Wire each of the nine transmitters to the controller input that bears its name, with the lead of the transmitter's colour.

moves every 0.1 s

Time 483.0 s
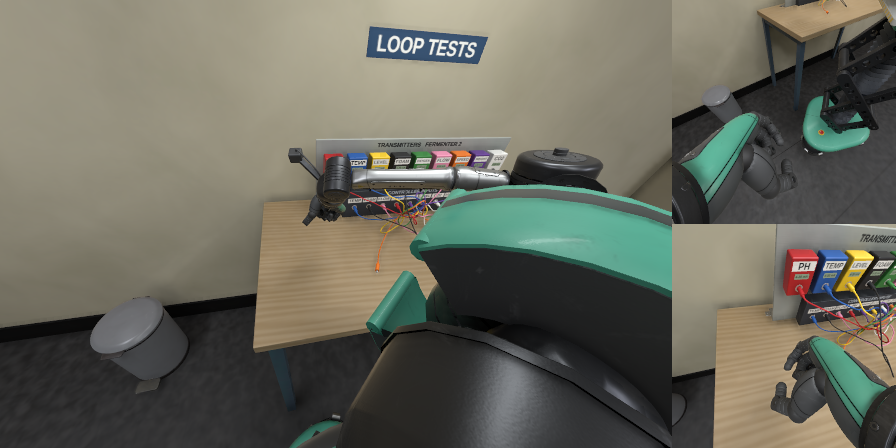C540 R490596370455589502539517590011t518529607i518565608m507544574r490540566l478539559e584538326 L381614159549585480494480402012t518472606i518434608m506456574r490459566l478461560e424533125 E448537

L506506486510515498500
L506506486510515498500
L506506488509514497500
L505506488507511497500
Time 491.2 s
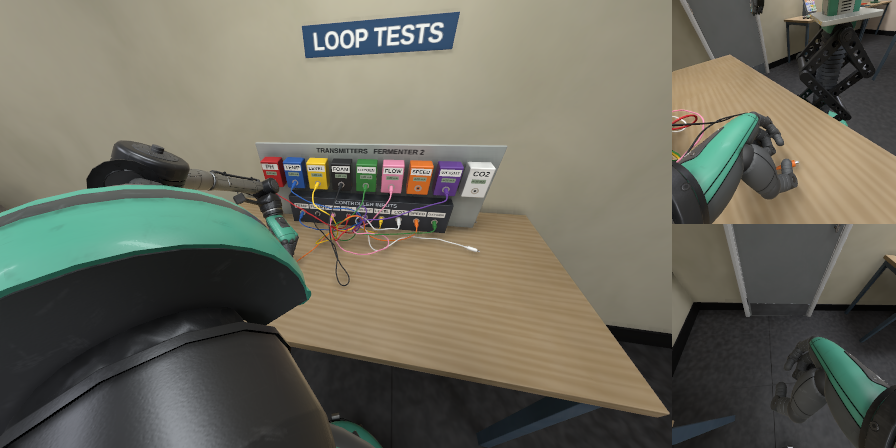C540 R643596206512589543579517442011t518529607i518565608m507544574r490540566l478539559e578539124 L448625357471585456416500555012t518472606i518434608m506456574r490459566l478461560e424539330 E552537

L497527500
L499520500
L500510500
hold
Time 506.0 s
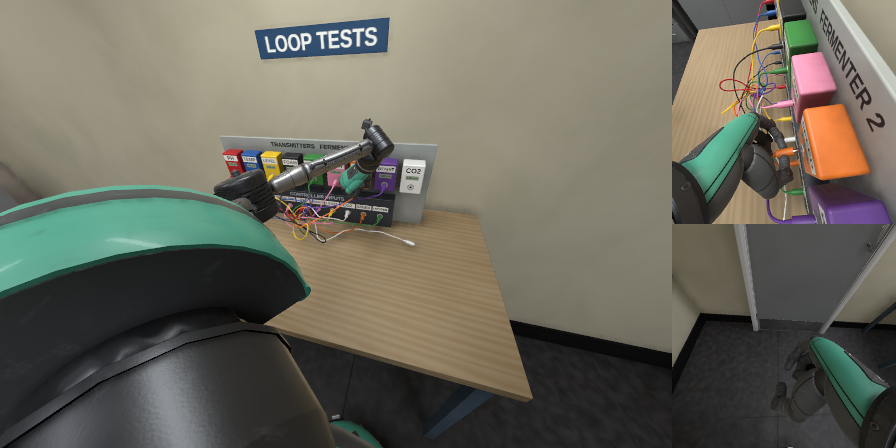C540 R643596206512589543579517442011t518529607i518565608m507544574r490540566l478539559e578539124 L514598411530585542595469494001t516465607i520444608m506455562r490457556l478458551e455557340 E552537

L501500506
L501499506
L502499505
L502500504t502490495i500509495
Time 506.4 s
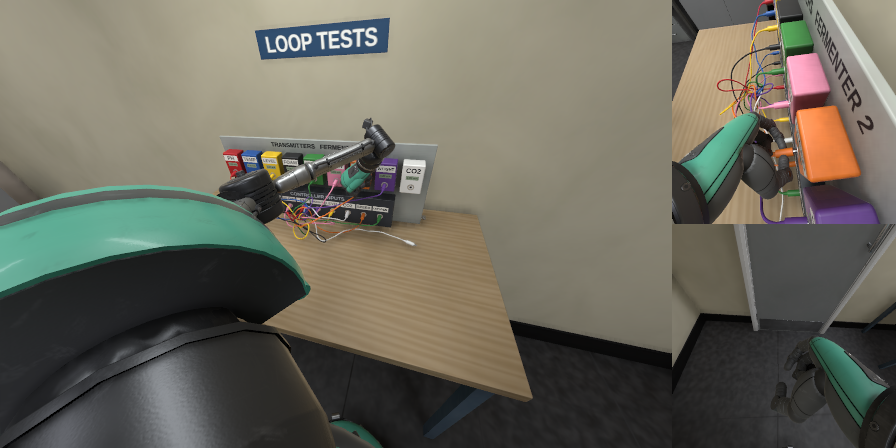C540 R643596206512589543579517442011t518529607i518565608m507544574r490540566l478539559e578539124 L514598413530585543595469494001t515465606i520444608m506455562r490457556l478458551e458557340 E552537

Lt503489494i501511494
Lt504487493i502512493
L501500502t504485492i502514492
Lt505484491i502515490
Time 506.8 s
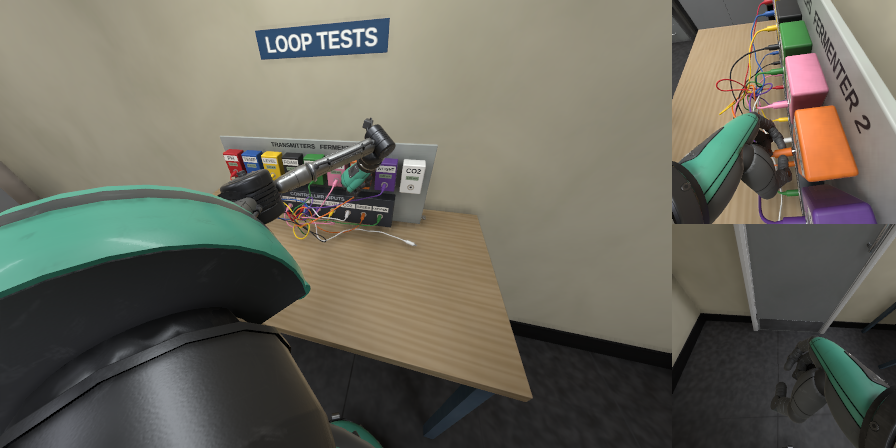C540 R643596206512589543579517442011t518529607i518565608m507544574r490540566l478539559e578539124 L514598413530585543595469494000t515465606i519444608m506455562r490457556l478458551e458557340 E552537

Lt505482490i503517489
hold
L500498503502499500500
L500496504503499500500
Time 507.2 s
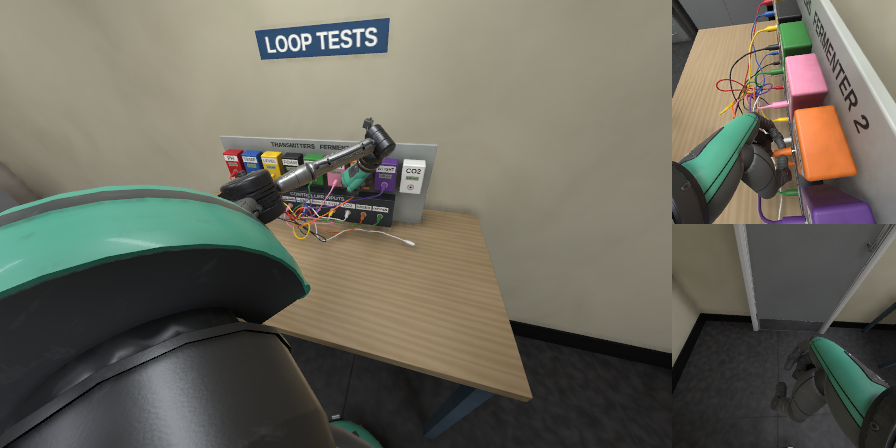C540 R643596206512589543579517442011t518529607i518565608m507544574r490540566l478539559e578539124 L514598414530585544595470494000t514464606i519444608m506455562r490457556l478458551e458557340 E552537

L501496505503499500500
L502495505
L502495506
L502496506
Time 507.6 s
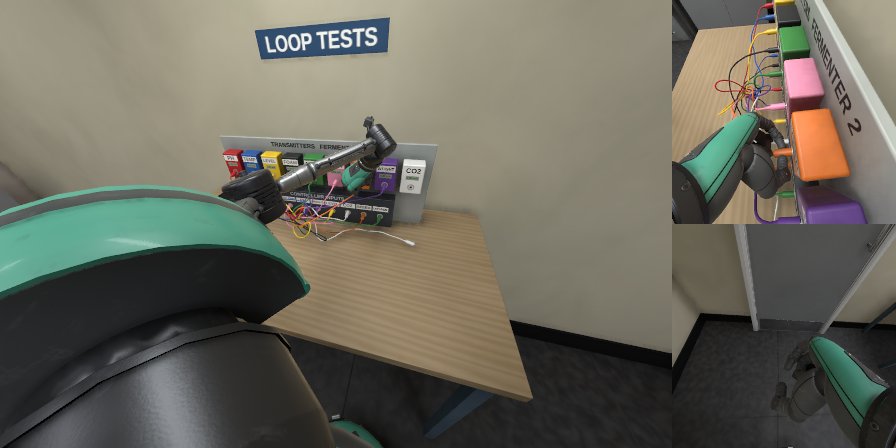C540 R643596206512589543579517442011t518529607i518565608m507544574r490540566l478539559e578538124 L515597415529584546595470494000t513464606i519443608m506455562r490457556l478458551e459557340 E552537

L502496506
L503496506
L502496506
L502496505501500499500
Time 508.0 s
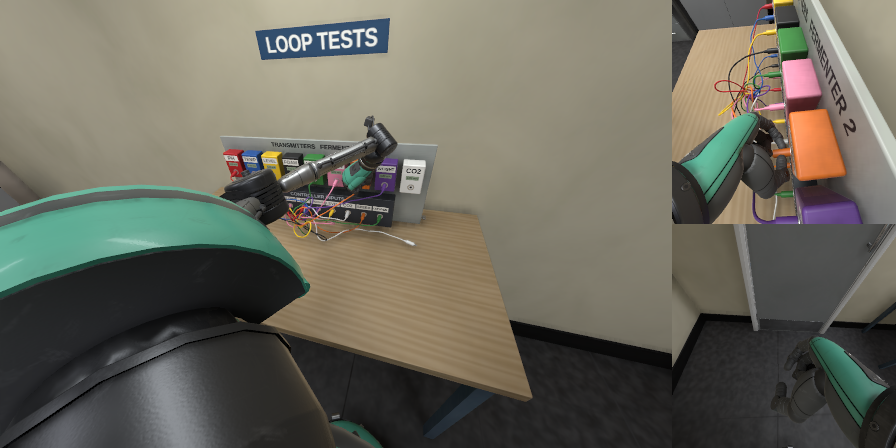C540 R643596206512589543579517442011t518529607i518565608m507544574r490540566l478539559e578539125 L515597416529584546595470495000t512463606i519443608m506455562r490457556l478458551e460557341 E552537

hold
hold
hold
hold
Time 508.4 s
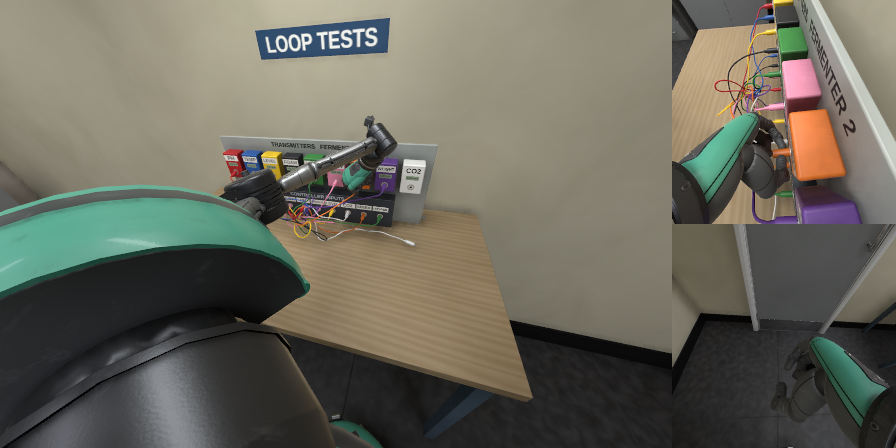C540 R643596206512589543579517442011t518529607i518565608m507544574r490540566l478539559e578539125 L515597416529584546595470495000t512463606i519443609m506455562r490457556l478458551e460557341 E552537

hold
L501498502t507484491i503517489
L500499499t507488493i502514492
L499499497t507490495i502511494
L499499496t506492496i501510495
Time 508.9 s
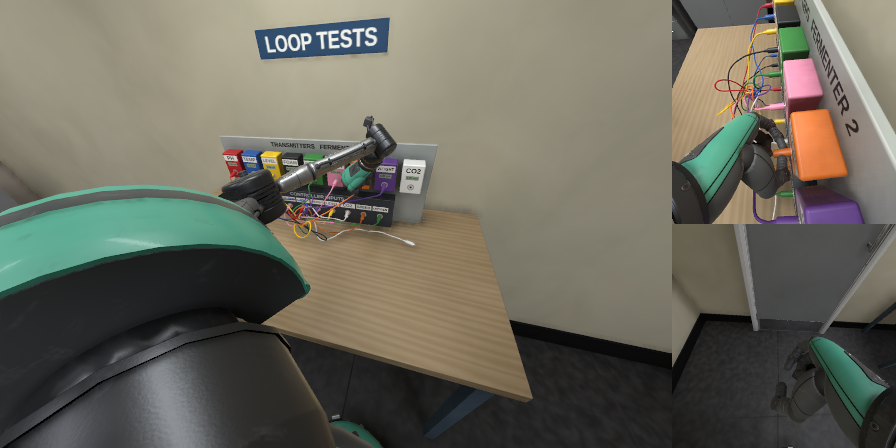C540 R643596206512589543579517442011t518529607i518565608m507544574r490540566l478539559e578539124 L515597415529583547595470494000t513463606i520443609m506455562r490457556l478458551e458557340 E552537

L499499495t505493497i500508496
L499499495t504494497i499507496
L499499495
Lt502494497i500506497
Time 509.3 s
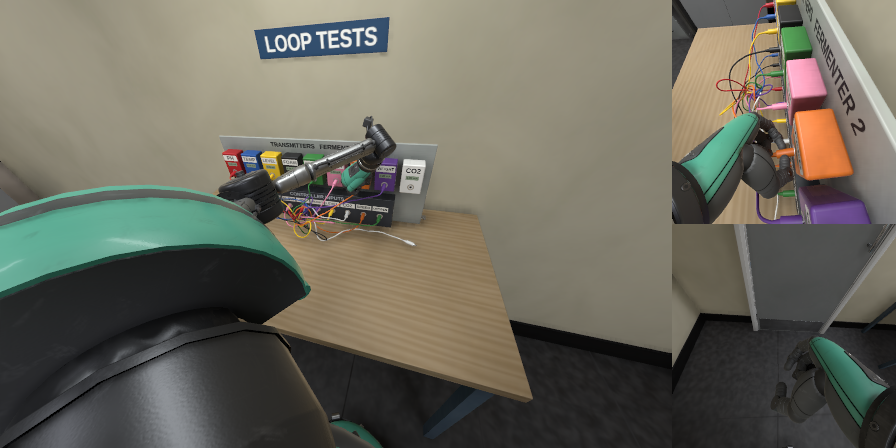C540 R643596206512589543579517442011t518529607i518565608m507544574r490540566l478539559e578538124 L514597414530583547595469494001t516465607i519443609m506455562r490457556l478458551e457557340 E552537

Lm500500501
Lt501494497m500501501r500500501l500501501
Li501505498m500501502r500501501
Lt501497497i501502498m500501503r500502502
Lt501501498i500496498m500500506r500501503l500501503
Lt500505500i499493499m500500506r500500506l501502507
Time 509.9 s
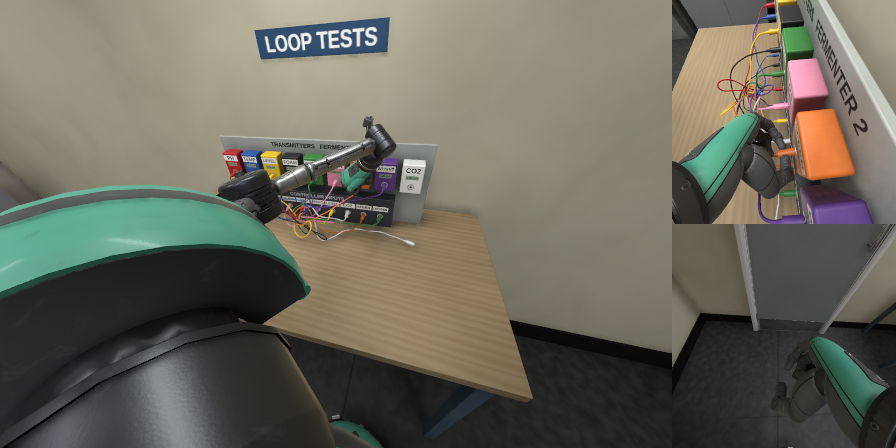C540 R643596206512589543579517442011t518529607i518565608m507544574r490540566l478539559e578539124 L514597413530583546595469494002t518466606i519442608m506456566r490458558l478459552e457557340 E552537

Lt500506500i499493500m500500506r500501505
Lt500504500m500500505r500501502
Lm500501504r500500502l500500502
Lr500500502
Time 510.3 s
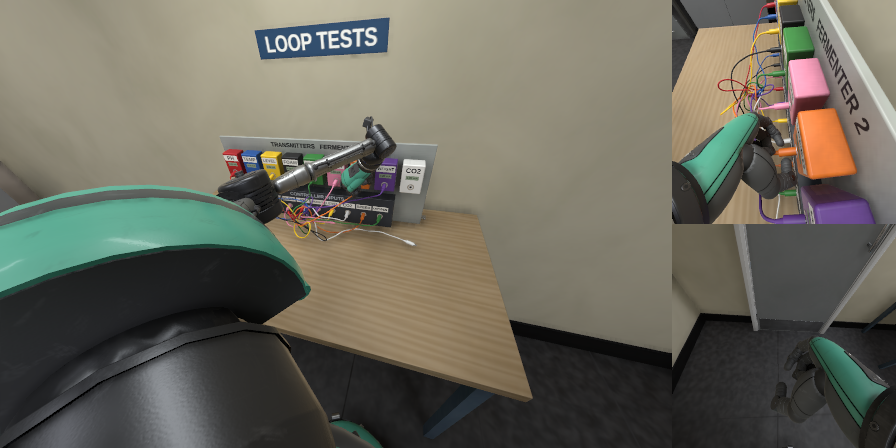C540 R643596206512589543579517442011t518529607i518565608m507544574r490540566l478539559e578539124 L514597413530583546595469494010t518471606i518435608m506456573r490459563l478461559e457557340 E552537

L500499499
L500494490499500499500r500500502
L501490480497501497500t500501500i500499500r500501502
L503486470494504496500e483491499
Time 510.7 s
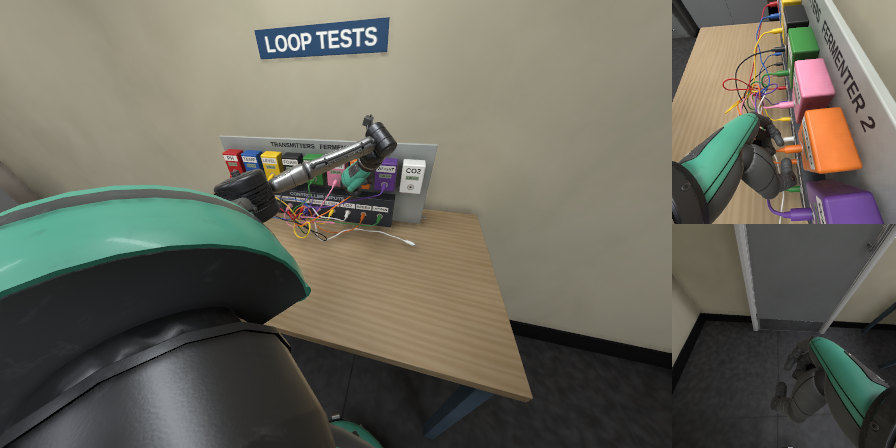C540 R643596206512589543579517442011t518529607i518565608m507544574r490540566l478539559e578538124 L514595409531584545594468494010t518471606i518435608m506457574r490459566l478461559e454556340 E552537

L505485464492508496500
L507487466491512497500
L508493472492515498500
L509496478493516498500
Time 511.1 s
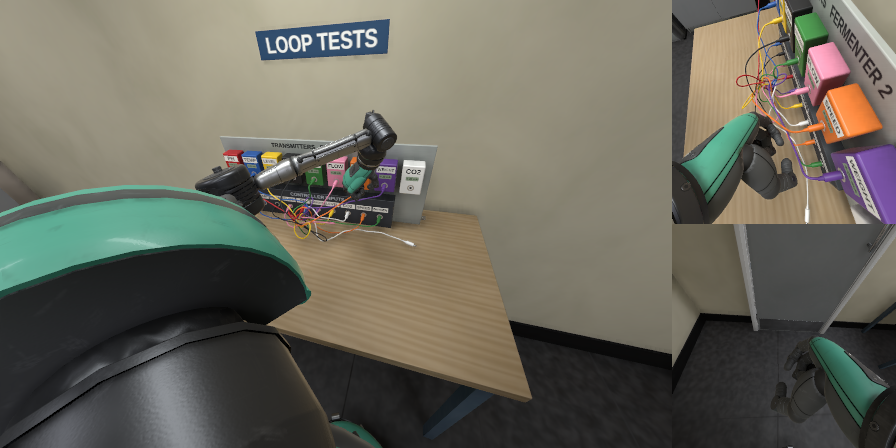C540 R643597206512589543579517442011t518529607i518565608m507544574r490540566l478539559e578539125 L518591395541586530591462484011t518472606i518434608m506457574r490460566l478461559e448553339 E552537

L510499482493517498500
L510500484493517498500
L510501485494517498500
L510502487495517498500
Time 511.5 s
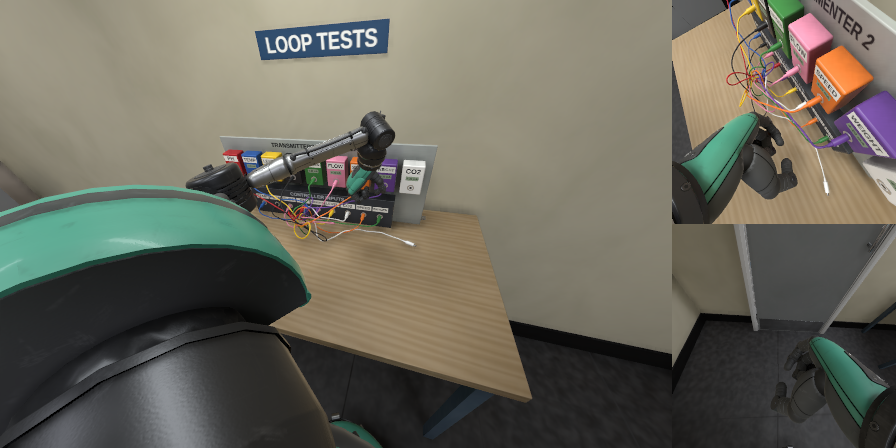C540 R643597206512589543579517442011t518529607i518565608m507544574r490540566l478539559e578539124 L522591387548587511584458466011t518472606i518434608m506457574r490460566l478461559e445552339 E552537

L510503489495517498500
L510503489495517498500
L510503489495517498500
L511504490496517497500
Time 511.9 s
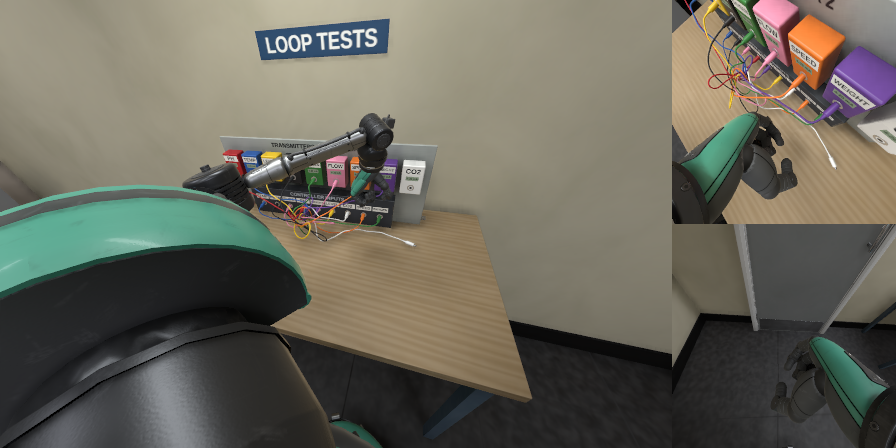C540 R643597206512589543579517442011t518529607i518565608m507544574r490540566l478539559e578539124 L527592381551586492572452450011t518472606i518434608m506457574r490460566l478461559e444552338 E552537

L511504491497517497500
L511505492497517496500
L511505492497517496500
L511505493498517496500
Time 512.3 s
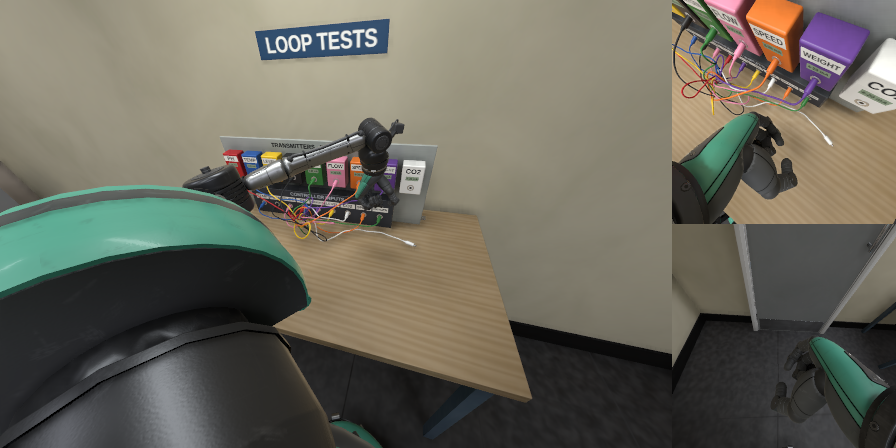C540 R643597206512589543579517442011t518529607i518565608m507544574r490540566l478539559e578539124 L531594377551582475556447436011t518472606i518434608m506457574r490460566l478461559e444553338 E552537

L511504494499517495500
L511505494499517495500
L510505494499517495500
L510505495499517494500e500500500
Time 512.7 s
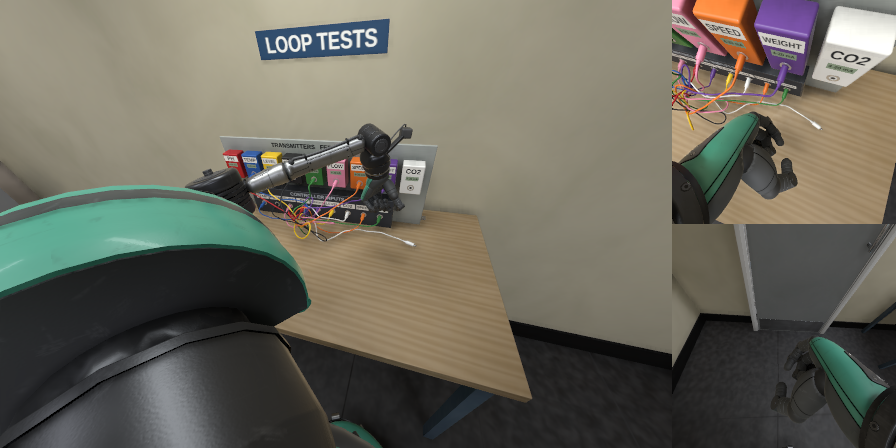C540 R643597206512589543579517442011t518529607i518565608m507544574r490540566l478539559e578539124 L536596374548579461535442426011t518472606i518434608m506457574r490460566l478461559e444554338 E552537

L511505496500517494500
L511505497501517494500
L510507497502516493500
L510507498502516493500
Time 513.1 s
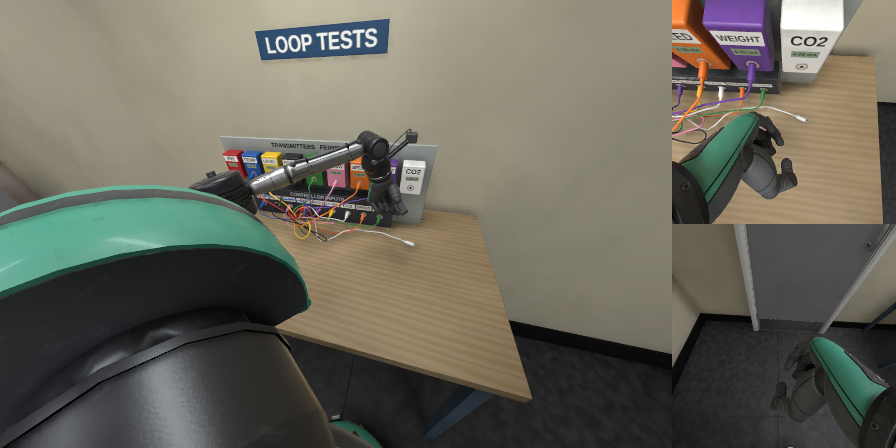C540 R643597206512589543579517442011t518529607i518565608m507544574r490540566l478539559e578539124 L540599372544575450510441420011t518472606i518434608m506457574r490460566l478461559e445555338 E552537

L510507499503516493500
L510507500504516492500
L510507501504515492500
L510508502505514492500
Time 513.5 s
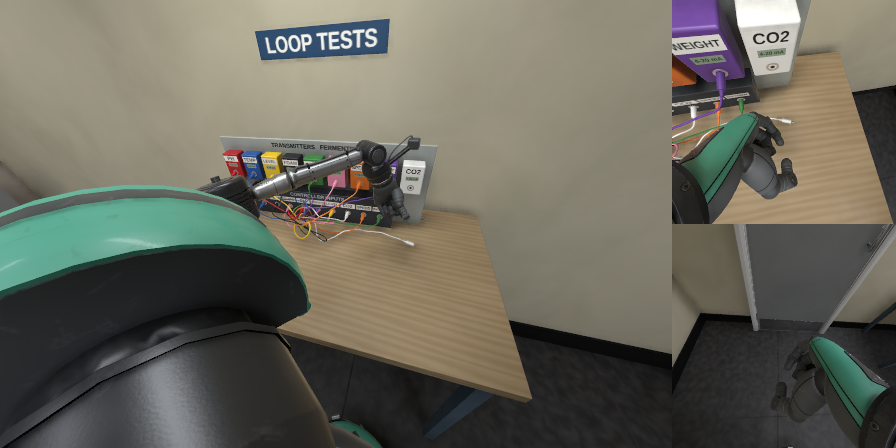C540 R643597206512589543579517442011t518529607i518565608m507544574r490540566l478539559e578539124 L544602372540573444488444418011t518472606i518434608m506457574r490460566l478461559e446558337 E552537

L510509503506514492500
L509510504507514492500
L509511505507514491500
L508512507508513491500
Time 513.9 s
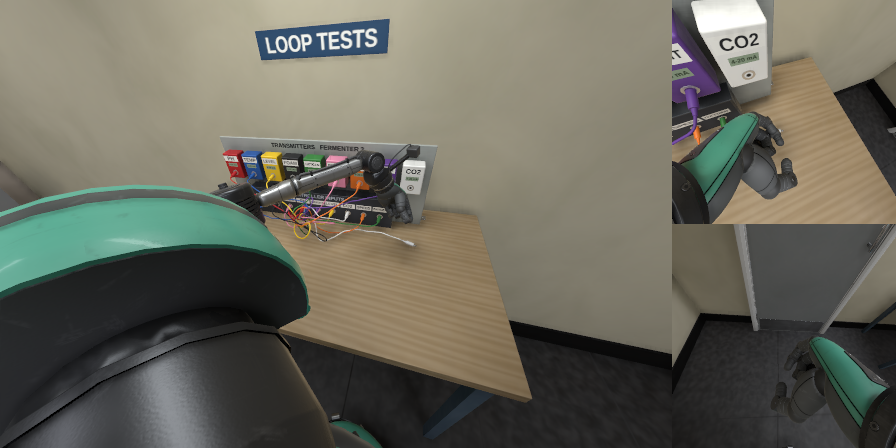C540 R643597206512589543579517442011t518529607i518565608m507544574r490540566l478539559e578539124 L548606373536573442462455419011t518472606i518434608m506457574r490460566l478461559e448562337 E552537

L508513508509512492500
L508515509510511492500
L508517510511511492500
L506519511512510493500
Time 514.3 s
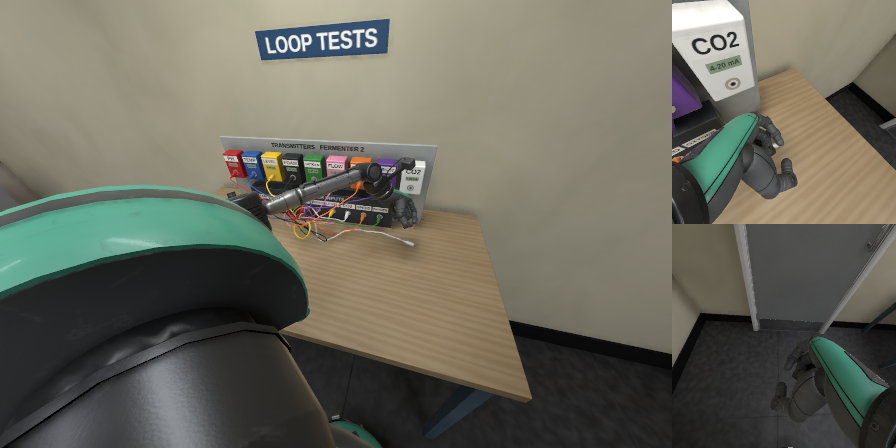C540 R643597206512589543579517442011t518529607i518565608m507544574r490540566l478539559e578539124 L552613377535577447443472422011t518472606i518434608m506457574r490460566l478461559e451566335 E552537

L505521512513509493500
L504524512513508494500
L504527512513507495500
L502528511512505496500e507510496
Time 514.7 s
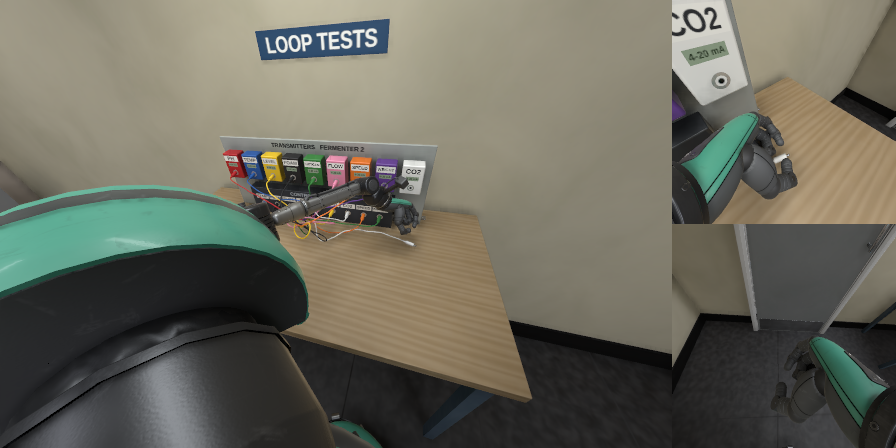C540 R643597206512589543579517442011t518529607i518565608m507544574r490540566l478539559e578539124 L554623383536583457432491427011t518472606i518434608m506457574r490460566l478461559e454571333 E552537

L500528509509503498500
L499524505506502499500
L499519501504501500500
L499511500502500500500
